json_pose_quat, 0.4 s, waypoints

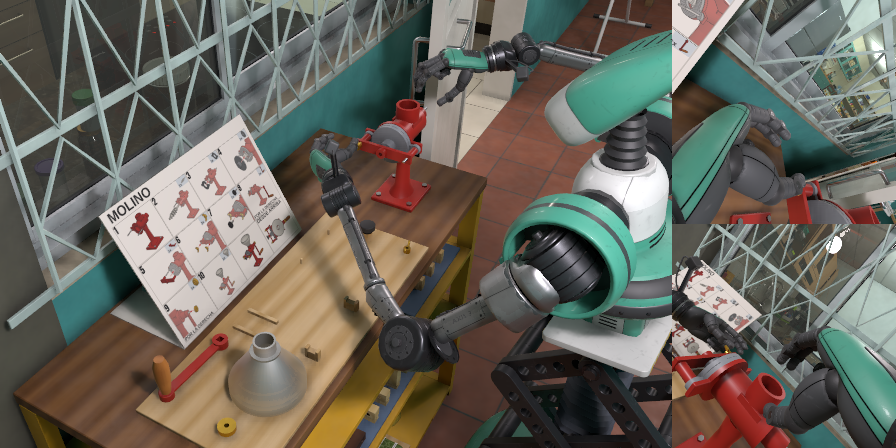R 517 -177 284, 46 39 -80, 61 52 60, 50, tips 15 15 124, 24 79 125, 6 80 125, -10 40 66, -21 39 59. L 631 -4 200, 12 -99 0, -98 -12 17, 45, tips 18 -20 125, 23 -80 125, 6 -80 125, -10 -40 66, -22 -39 59. Base. Camera -166 1081 1024, 47 -63 -62, -80 -60 0
{"right": {"position": [0.517, -0.177, 0.284], "rotation": [0.134, 0.397, 0.861, 0.289], "gripper": 0.050, "thumb": [0.015, 0.015, 0.124], "index": [0.024, 0.079, 0.125], "middle": [0.006, 0.080, 0.125], "ring": [-0.010, 0.040, 0.066], "little": [-0.021, 0.039, 0.059]}, "left": {"position": [0.631, -0.004, 0.200], "rotation": [0.512, 0.569, -0.420, 0.487], "gripper": 0.045, "thumb": [0.018, -0.020, 0.125], "index": [0.023, -0.080, 0.125], "middle": [0.006, -0.080, 0.125], "ring": [-0.010, -0.040, 0.066], "little": [-0.022, -0.039, 0.059]}, "base": [0.000, 0.000, 0.000]}

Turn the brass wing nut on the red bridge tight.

{"right": {"position": [0.516, -0.178, 0.284], "thumb": [0.015, 0.014, 0.124], "ring": [-0.010, 0.040, 0.067]}, "left": {"position": [0.620, -0.006, 0.179], "rotation": [0.512, 0.569, -0.421, 0.487], "gripper": 0.055, "thumb": [0.016, -0.009, 0.124], "little": [-0.021, -0.039, 0.059]}}
